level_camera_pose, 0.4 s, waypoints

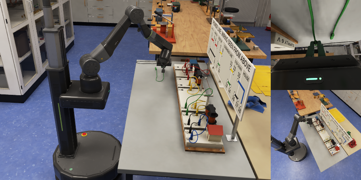R 237 815 1863, 6 68 73, -100 3 6, 10. Base. Camera 854, 1 49 87, 100 -2 0
R559704716506568573400503506010 B500500500

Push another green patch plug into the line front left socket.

R558680707510576564408532477000
